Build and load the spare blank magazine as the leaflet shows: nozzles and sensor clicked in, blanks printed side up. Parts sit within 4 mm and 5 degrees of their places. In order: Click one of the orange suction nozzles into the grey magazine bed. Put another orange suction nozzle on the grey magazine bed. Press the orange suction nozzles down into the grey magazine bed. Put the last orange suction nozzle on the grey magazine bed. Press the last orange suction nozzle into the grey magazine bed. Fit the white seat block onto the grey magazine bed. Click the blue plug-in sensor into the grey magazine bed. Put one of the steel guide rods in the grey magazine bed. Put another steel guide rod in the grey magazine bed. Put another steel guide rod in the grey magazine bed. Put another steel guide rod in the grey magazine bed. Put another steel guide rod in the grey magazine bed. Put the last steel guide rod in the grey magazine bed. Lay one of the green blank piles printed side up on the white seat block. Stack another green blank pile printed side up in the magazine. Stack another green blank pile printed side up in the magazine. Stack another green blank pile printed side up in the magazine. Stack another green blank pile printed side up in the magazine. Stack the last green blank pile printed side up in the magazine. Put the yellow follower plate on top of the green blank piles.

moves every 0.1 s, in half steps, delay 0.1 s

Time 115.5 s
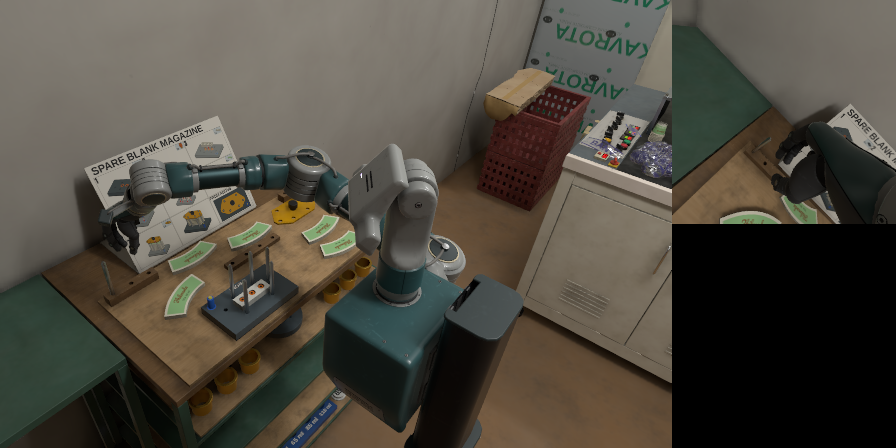C538 R388686458501600499411501545020t515529624i524565625m506565625r490540566l479539560e488647477

R439528505502494502500
R469530501
R492526500
R500514500
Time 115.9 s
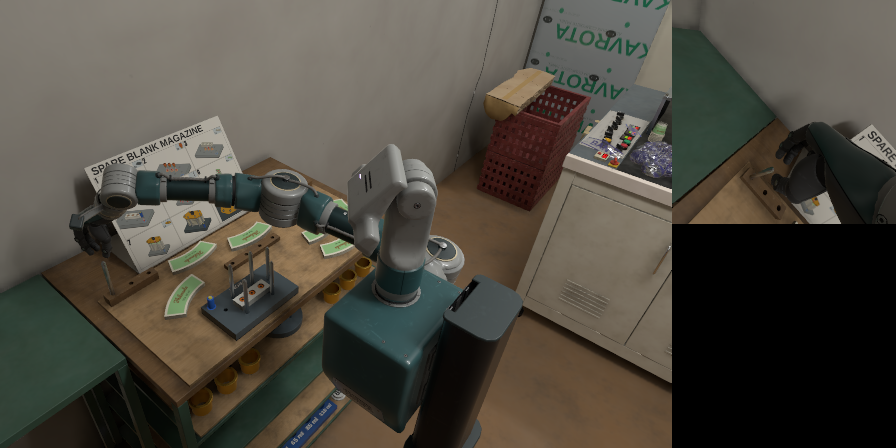C538 R373692460501600500409501541020t515529624i524565625m506565625r490540566l479539560e479652463

hold
R502500498
hold
hold
hold
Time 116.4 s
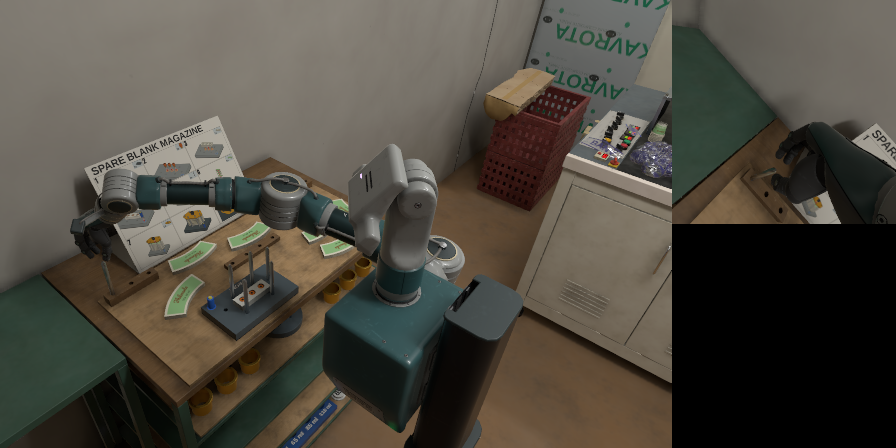C538 R373694460500600500409500541020t515529624i524565625m506565625r490540566l479539560e479653463

hold
R504500499
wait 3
R502512500
R502528502
